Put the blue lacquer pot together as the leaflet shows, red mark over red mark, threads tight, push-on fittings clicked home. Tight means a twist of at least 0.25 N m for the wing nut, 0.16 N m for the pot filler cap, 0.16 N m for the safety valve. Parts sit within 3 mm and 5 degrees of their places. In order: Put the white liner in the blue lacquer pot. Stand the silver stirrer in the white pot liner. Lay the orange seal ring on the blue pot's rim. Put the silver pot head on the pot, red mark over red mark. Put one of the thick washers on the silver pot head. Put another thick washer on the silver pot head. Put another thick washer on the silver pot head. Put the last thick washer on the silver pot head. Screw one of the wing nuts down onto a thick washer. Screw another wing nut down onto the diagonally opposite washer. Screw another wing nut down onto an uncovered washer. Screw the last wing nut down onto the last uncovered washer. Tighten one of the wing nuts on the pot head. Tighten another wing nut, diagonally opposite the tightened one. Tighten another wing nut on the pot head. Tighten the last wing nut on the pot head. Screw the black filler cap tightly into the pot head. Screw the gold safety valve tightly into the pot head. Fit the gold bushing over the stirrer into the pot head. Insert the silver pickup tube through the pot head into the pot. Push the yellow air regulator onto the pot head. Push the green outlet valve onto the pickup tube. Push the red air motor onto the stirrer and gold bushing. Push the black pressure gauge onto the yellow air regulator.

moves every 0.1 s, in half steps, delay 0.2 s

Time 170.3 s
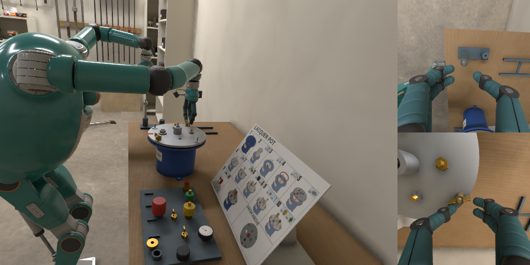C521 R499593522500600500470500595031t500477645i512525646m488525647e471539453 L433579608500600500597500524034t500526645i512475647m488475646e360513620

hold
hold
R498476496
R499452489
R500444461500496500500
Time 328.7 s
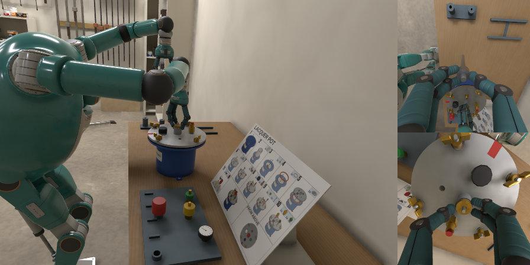C521 R487590495502600500428502570031t500475646i512523646m488523646e475537422 L463553564500600500597500524013t500517645i512484646m488489646e405509608

hold
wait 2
R500476500
R502452495t500497500i500504500m500504500 L500496496
R506450471500498500500 L506484480
R509466443498496501500m500503500 L515474456
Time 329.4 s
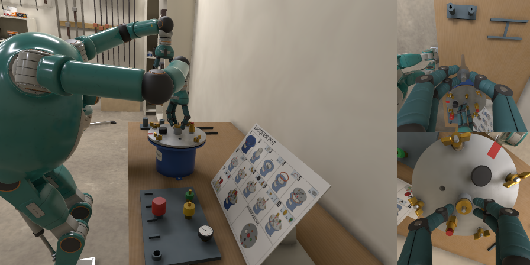C521 R488587495502600500428502570035t500473646i512525646m488525646e475535421 L463553563500600500597500524013t500517645i512484646m488489646e405509607

R516494420500492500500 L524468427
R519518408501486502500 L530470407
R520532403499482503500 L533474399
R518534404498482501500 L535480398
R519536406500482500500 L533484399
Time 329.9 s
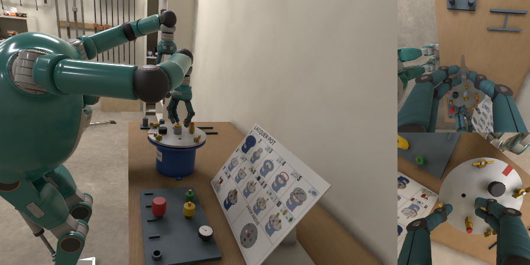C521 R491584476501600500423501564041t500470646i512529646m488529647e471534402 L469546546499600500597501524013t500517645i512484646m488489646e419505595

R519538408500480500500 L533488399e552482417
R519540406498480501500 L535490398e544480414
R519542406498480501500 L534494396e542488408
R519542408501480502500 L532498397
R520540409500480500500 L533500399
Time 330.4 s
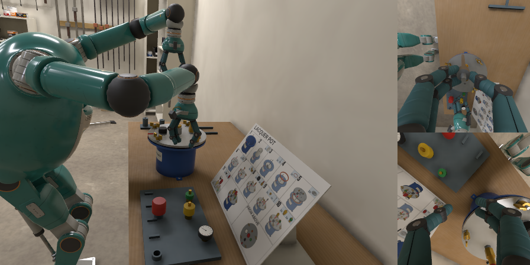C521 R496594450501600499413501549041t500470646i512529646m488529647e461536382 L479543518499600500597501524013t500517645i512484646m488489646e433501571

R518546408500480500500 L535510398
R518548410500482500500 L533518399
R517548411500482500500e467494467 L531532404
R516550416498484501500 L529544414
R514546434498488501500 L521552440
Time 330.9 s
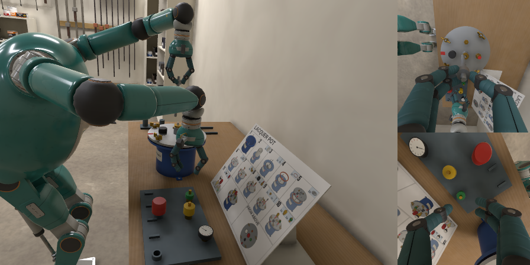C521 R501607425500600500405500532041t500470646i512529646m488529647e451536370 L488545491499600500597501525013t500517645i512484646m488489646e440503543

R508542455500494500500 L513554466
R505522478 L507532486
hold
hold
R498500501500498500500
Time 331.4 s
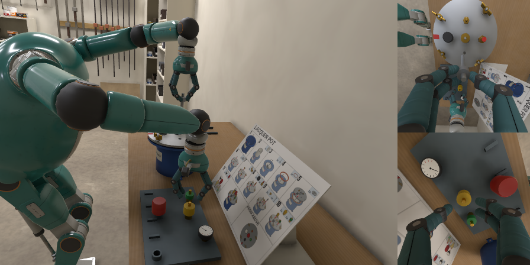C521 R504616412500600500403500525041t500470646i512529646m488529647e448537367 L492557479500600500597500525013t500517645i512484646m488489646e442509533

L500500500
hold
hold
L502506504
L503512507
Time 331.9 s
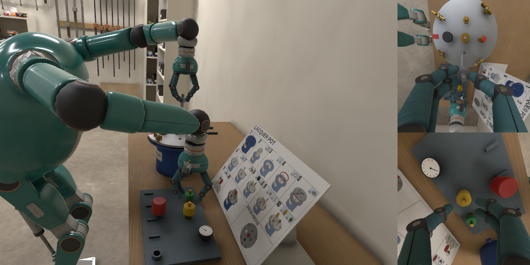C521 R504616412500600500403500524041t500470646i512529646m488529647e448537367 L492557479500600500597500524013t500517645i512484646m488489646e442509534

L504518509
L504520509
L502520505
L501516502
L500510500
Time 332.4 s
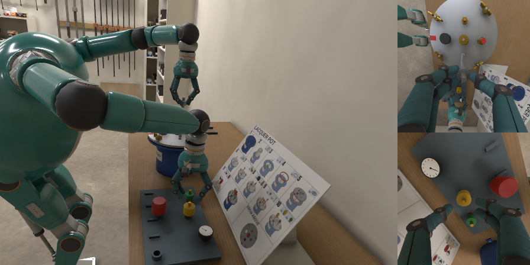C521 R504616412500600500403500524041t500470646i512529646m488529647e448537367 L493561481500600500597500524013t500517645i512484646m488489646e443511536

L500508500
hold
hold
hold
L498508501m500505498
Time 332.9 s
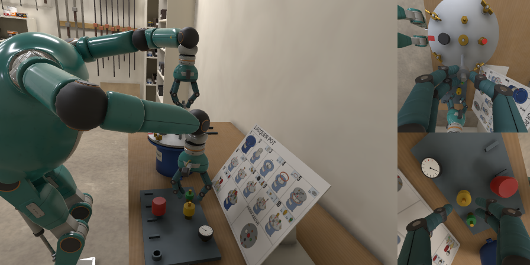C521 R504616412500600500403500524041t500470646i512529646m488529647e448537367 L493563481500600500597500524013t500517645i512484646m488489646e443512536

L498518501
L498526501
L496532500501500497500
L496534500
L496536500499500498500
L497546499
